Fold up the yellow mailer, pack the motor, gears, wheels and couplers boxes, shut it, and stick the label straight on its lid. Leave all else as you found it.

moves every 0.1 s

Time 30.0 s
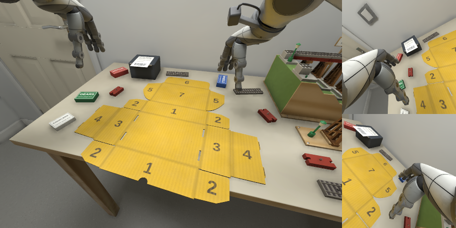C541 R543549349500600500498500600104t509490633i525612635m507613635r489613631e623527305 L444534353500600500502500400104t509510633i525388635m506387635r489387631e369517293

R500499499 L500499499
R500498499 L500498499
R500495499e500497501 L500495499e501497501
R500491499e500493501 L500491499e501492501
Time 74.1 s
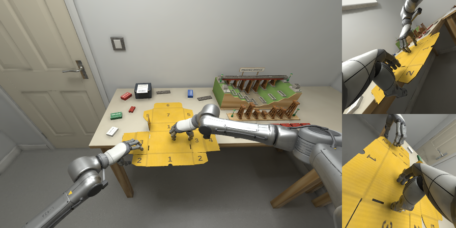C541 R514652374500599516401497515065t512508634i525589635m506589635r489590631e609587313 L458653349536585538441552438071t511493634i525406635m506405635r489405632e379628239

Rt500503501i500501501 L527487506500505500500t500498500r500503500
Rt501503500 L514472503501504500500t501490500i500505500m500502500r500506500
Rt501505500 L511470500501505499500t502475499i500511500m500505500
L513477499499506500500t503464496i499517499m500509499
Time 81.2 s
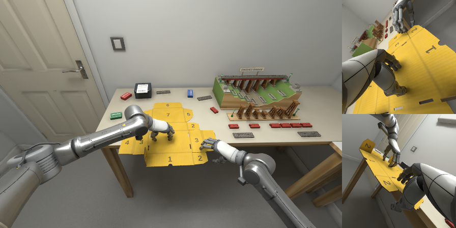C541 R546653350463586536439448560071t511507634i525594635m506595635r489595631e611634237 L488652373500599516402503480059t512487634i525412635m506412636r489411631e397601307

Lt500500501
Li500497501
R499499500
hold
R497500500
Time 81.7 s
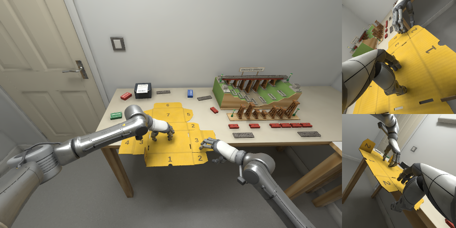C541 R545653350463586536439448560071t511507634i525594635m506595635r489595631e611635238 L488652373499599516402503480059t512487635i525412636m506412636r489411631e397601307

R484500503500498500500
R470498506500497500500t500502500i500498500m500499500r500499500e480510515 Li500496500
R472489506500496500500t500504500i500497500r500498500e483508516 Lt500500499
R481479503501496500500t500502500i500498500r500499500e495502515 L498508499i501496500
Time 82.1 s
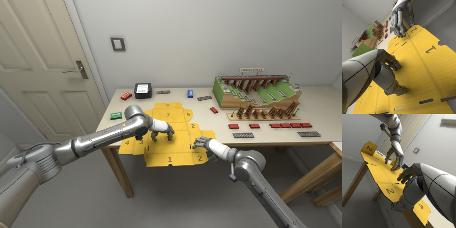C541 R536652352462586534436449557070t512507634i525593635m506594635r489595631e605638243 L488652373499599516402502480059t512486634i525412636m506412636r489411631e397601307

R487475500501496501500t500501500i500497500m500496500r500496500
R488476499500495501500t501513500i500495500m500497500r500494500
R487479499500494500500t502527499i499488500m500494500 Li501495501
R486483498499494499500t502532496i499485499m500494499
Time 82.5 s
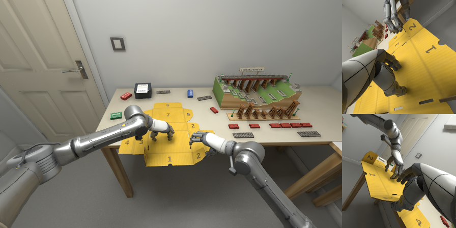C541 R531643352459586532433448553064t512510634i525589635m506591635r489590631e607635249 L488652373500599516402503480059t512487634i525412635m506412636r489411631e396601307

R484488497498493498500t502532494i499484498m500492499
R481492497498491497500t500516496i499492499m500496499
R479497498497491495500t497482503i501507501m500497501r500496500 Li500495500
R479501498496492494500t495475505i501508502m500497501r500493500
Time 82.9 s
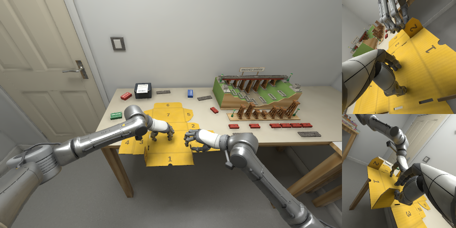C541 R524638350460588525425452546022t517540630i524573634m506584634r489588631e608633259 L488652373500599516402503480059t512487634i525412636m506412636r489411631e396601306

R479505498496493493500t495474504i501506501 Lt500500501
R479508498496494493500t499492501i500499500m500499500r500499500e487499523
R480512499496495493500t500502500m500497500r500498500
R482515499496496492500t501512499i500497500m500498500r500495500
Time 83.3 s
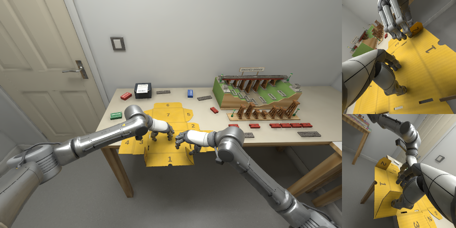C541 R515642349467593516416464540051t512514635i525580635m506581635r489582631e603632269 L488652373499599516402502480059t512486634i525412635m506412636r489411631e397601307

R485517499497498493500t501513498i500496499r500497500 Lt500501500
R488517500498500495500t501513498i500496499m500499499
R493511500499500497500t501510498i500495499m500497499
Rt499497501i500502501m500499500
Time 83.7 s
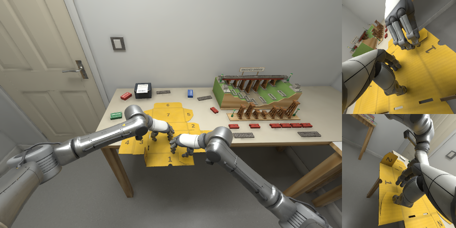C541 R509649349477597511412474539033t515528633i525575634m506578635r489579631e599633273 L488652373499599516402502480059t513486634i525411635m506412636r489411631e397601307

Rt499494502m500500501
Rt498491502i500504501 Lt500502500
Rt499492501 Li501495500
R501500500t499493501
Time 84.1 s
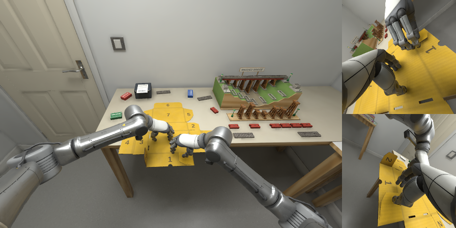C541 R509649349477597511412474539038t514525634i525578635m506578635r489579631e599633273 L488652373499599516402502480059t513486634i525411635m506412636r489411631e397601307

R508490500501500503500
R517478500502500506500
R525477500503500508500
R530483500503500508500t500501500 Lt500503500
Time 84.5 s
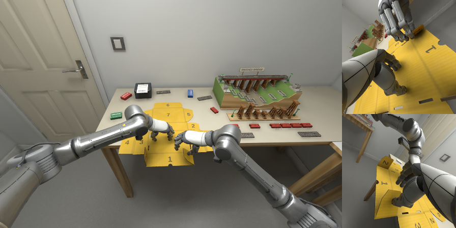C541 R516642349470594513414467538043t513519635i525578636m506578635r489579631e606630270 L488652373499599516402502480059t513486634i525411635m506412636r489411631e397601307

R533491500503500506500t501503499e524492482
R533498501502500504500t501504499e521492483
R521500501501500503500 Li500495501
R507500500500500501500
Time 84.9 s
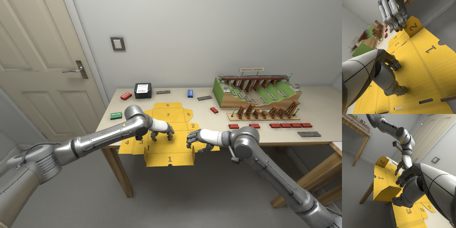C541 R528640349463591517417459537040t514522634i525578636m506578635r489579631e614627264 L488652373499599516402502480059t512487634i525412635m506412636r489411631e396601307

hold
hold
hold
R497499478500499500500
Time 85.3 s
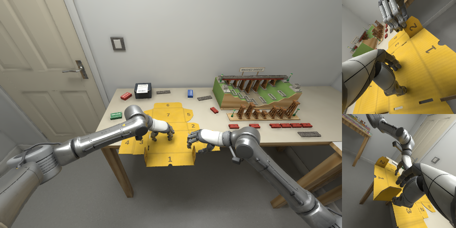C541 R528640349463591517417459537040t514523634i525578636m506578635r489579631e615627263 L488652373500599516402503480059t512487634i525412635m506412636r489411631e397601307

R493498457500498500500t500498500i500502500m500502500r500501500 Li501494501
R490500457501502502500t499495500i500505500m500505500r500505500
R488504468502507504500
R486508478503512505500e470528453 Lt500501500i501494500
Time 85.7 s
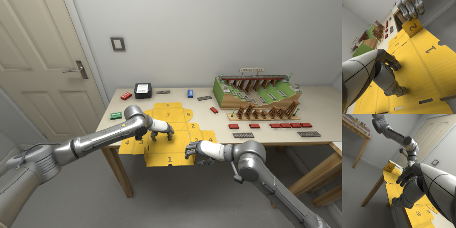C541 R525640334461590519418457539045t514520634i525581636m506581636r489582631e613632248 L488652373500599516402503480060t512488634i525412636m506412636r489411631e396601307

R485511484504515506500e457531448 Lt500499500
R485511487505516507500e450527446
R485512489505516507500 Li501494500
R486516496506516507500
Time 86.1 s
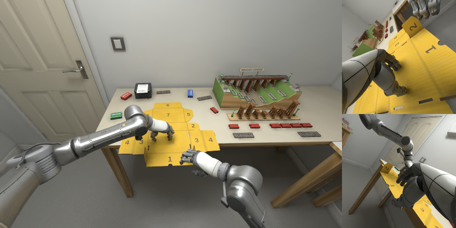C541 R517644328458584535436446554049t513518634i525583636m506583636r489584631e593643225 L488652373500599516402503480060t512488634i525411636m506412636r489411631e397601307

R489519506507516507500
R490521512507515506500e453506472
R490520517506514505500e460504485
R492512527504510503500 Lt500499500
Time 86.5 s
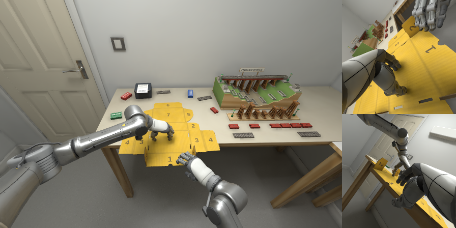C541 R513653333461576552455435561049t513518634i525583636m506583636r489584631e572646212 L488652374500599516402503480060t512487634i525411635m506412636r489411631e397601307

R493501535502506501500t500502500i500498500m500498500r500498500e481508528
R497483528501501500500t500505500e504505535
R500468515500497500500t500503500r500499500e524501534
R502469510499495499500t500502500r500496500e528499534 Li501496500
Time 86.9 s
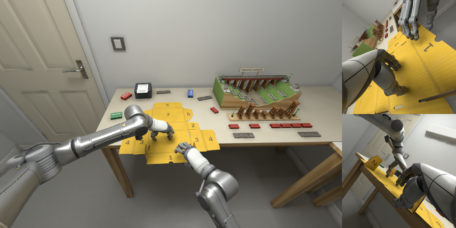C541 R511647344461575554457434561049t513516634i525582636m506582635r489583631e573648224 L488652374499599516402503480060t513487634i524410635m506412636r489411631e397601307

R501478511498494498500t501513498i500494499m500497499r500494500 Li501497500
R501484513498494498500t502526494i499487497m500493498r500494500 Li502497500
R501486515497494497500t503532493i499485497m500492498
R500488518496494497500t504537489i499485496m500492498 Li502499501
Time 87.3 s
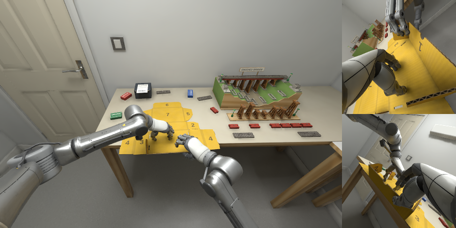C541 R511640349459577549450437559035t514524633i524573634m506577634r489577631e582647239 L488652374499599516402502480060t513486634i524409635m506412636r489411631e397601307

R500491518496494497500t502531489i499489497m500494498
R500495512t502524490i499488496m500490498r500499500
R501498504499499499500t496479507i502512504m500502502r500498500 Lt500501501
R500500500t495473509m500505503 Li503500500
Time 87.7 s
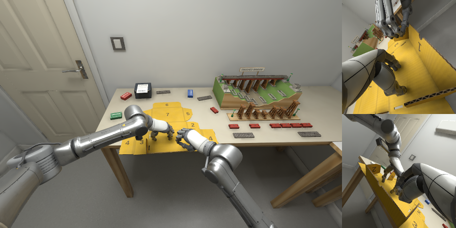C541 R511637354459581542444441559000t519551627i523563632m506567632r489576631e587644249 L488652373499599516402503480060t512487634i524410636m506412636r489411631e397601306

Rt495476508
Rt498491501i500504501
Rt500499500 Lt500501500i502501500
hold
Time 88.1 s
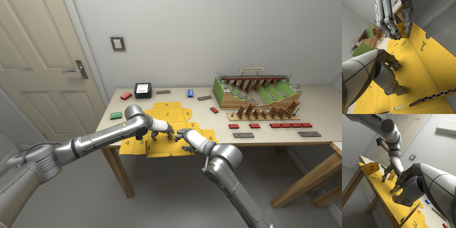C541 R511637354459581542444441559031t515527634i525574635m506574635r489574631e587644250 L488652373499599516402502480060t512487635i525409635m506412636r489411631e397601307

R500501497 Li502502500
R501508484502502501500
R502514471503505502500t500498500i500502500m500502500r500502500
R505510470500505500500t499496500i500505500m500505500r500505500 Lt500501500i502502501
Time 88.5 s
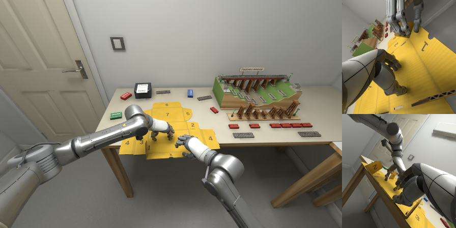C541 R512641346460579546448439560031t515527634i525575635m506575635r489575631e584646239 L488652373499599516402502479060t512487634i525410635m506412636r489411631e397601307

R508501476497504497500t499495500 Lt500501499i502503501
R513485483493504495500t499495500 Li501503501
R519471489491504493500 Li501503500
R526470502490506492500t500499500e506497533 Li501504500
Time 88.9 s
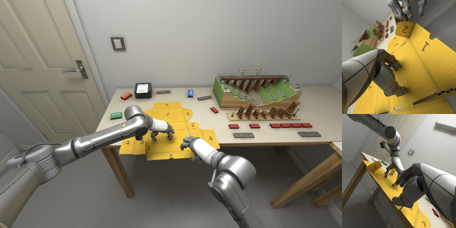C541 R518635340468585541448448568040t514522634i525579635m506579635r489579631e584646236 L488652374500599516402503480061t512488633i525410636m506412636r489411631e397602307

R532474515490508493500
R534476521490509494500 Lt500500501
R534477523490510493500 Lt500499501
R530482526490511494500
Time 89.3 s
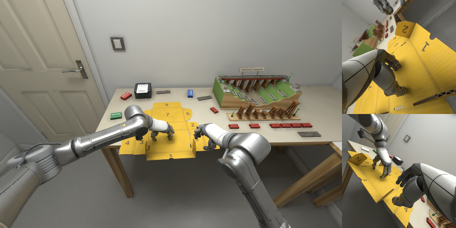C541 R535624349483594529455466583041t514522634i525579635m506579635r489579631e589643255 L488652373499599516402503480061t512488634i525410635m506412636r489411631e397601306

R525488529490512495500 Li501504500
R520494532490513495500 Lt500499500
R518497535490514495500
R517498536491514496500 Lt500498500i500505501
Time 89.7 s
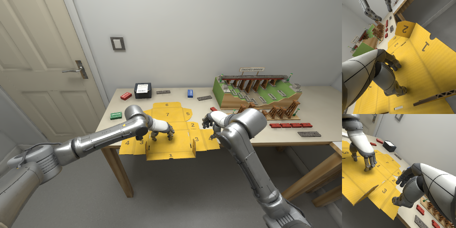C541 R545623363494599516471483594041t514522634i525579635m506579635r489579631e589637274 L488652373499599516402503480061t512488634i525410635m506412636r489411631e397601306

R516499533492513496500
R509499520495508497500
hold
hold
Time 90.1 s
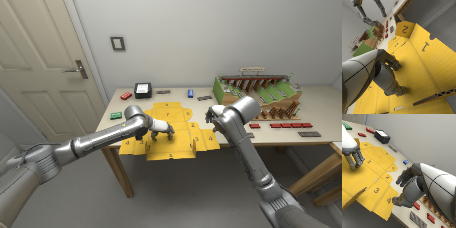C541 R548622369498600510480490597041t514522634i525579635m506579635r489579631e587632283 L488652373500599516402503480060t512488634i525411636m506412636r489411631e397601306

R500500499 Li501505500
Lt500498500
Li501505499
Lt500497500
R500501500
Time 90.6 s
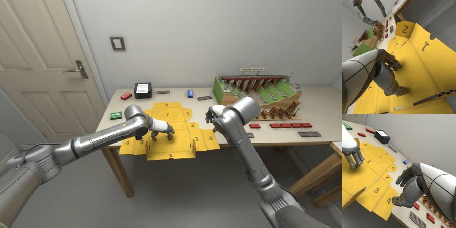C541 R548622369498599510480490597041t514522634i525579635m506579635r489579631e587632283 L488652373499599516402503480060t512488634i525410635m506412636r489411631e397601306

Li500506500
hold
Li500507500
hold
R493500490503498501500
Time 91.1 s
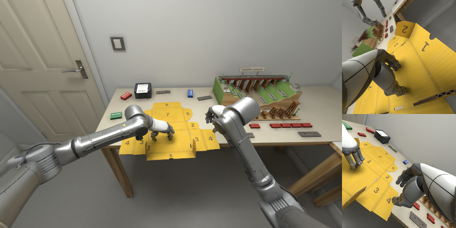C541 R548623369498599511479489597041t514522634i525579635m506579635r489579631e587632283 L488652373499599516402502480060t512488634i525410635m506412636r489411631e397601306

R482502473507494502500 L498508497500501501500t501497500
R475504461511492503500 L498508497500502501500
R474504458512491504500 Lt501496500
R473506461511490505500t500498500i500503500m500503500r500503500 L498509497499501501500i501508501
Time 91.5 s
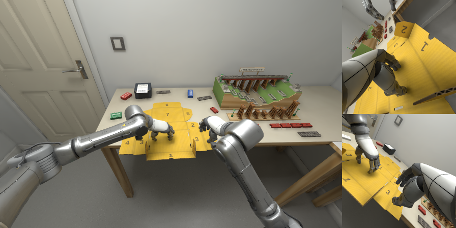C541 R537624354491596526469472591041t514522634i525579635m506579635r489580631e586640267 L488652373499599516402502481060t512487634i524410635m506412636r489411631e397601307

R471509464511491505500 L498509497499502501500
R469514468512492505500
R468518473512492506500 L498510497499502501500i502507500
R467521476512493507500t500499500
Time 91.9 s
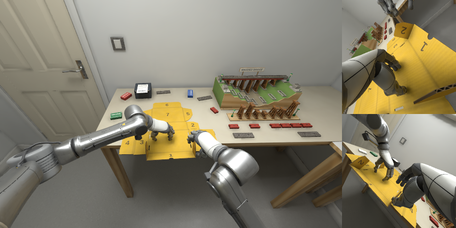C541 R523630342480589541461454580045t514521634i525582635m506582635r489582631e582647244 L489652373500599516401503484059t512487634i524412636m506412636r489411631e397601307

R467523477512493507500 L498511497499502502500
R468523484511493506500 Li503507500
R471524497510495505500
R474525509508496505500
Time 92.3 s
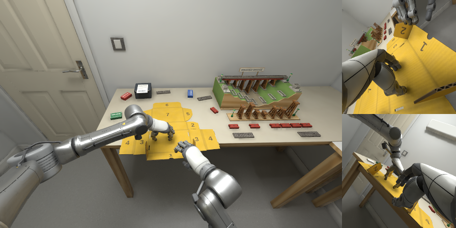C541 R509640338469579553459439568046t514520634i525582635m506582635r489582631e576648225 L489652374500599516401503484059t512487634i524412636m506412636r489411631e397601308

R475526514506497505500e493501503 Li503506500
R482520512505498504500e496501506
R492509506 Li503506499
hold
